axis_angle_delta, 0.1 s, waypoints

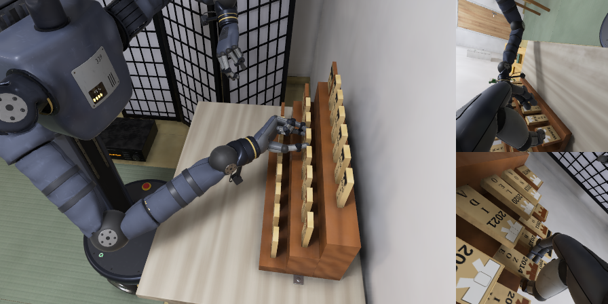R 664 93 982, 97 23 0, -23 97 1, 33, tips 15 23 124, 24 71 125, 7 71 125, -10 43 56, -22 42 51. L 407 303 997, 54 -6 -84, 10 99 0, 44, tips 15 -17 124, 24 -76 125, 7 -76 125, -9 -40 66, -21 -39 59. Base. Camera 708 -489 1585, -27 60 -76, 93 36 -5

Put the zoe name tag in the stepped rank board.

right position: -0.1 0.0 0.0; rotation: -0.13 0.67 0.74 0.6; gripper: 3.8; thumb: 0.0 -0.3 0.0; index: 0.0 0.3 0.0; middle: 0.0 0.4 0.0; ring: 0.0 0.0 0.0; little: 0.0 0.0 0.0
left position: 0.0 -0.1 0.0; thumb: 0.0 0.0 0.0; index: 0.0 0.0 0.0; middle: 0.0 0.0 0.0; ring: 0.0 0.0 -0.1; little: -0.1 -0.1 -0.1
base: 0.1 0.0 0.0
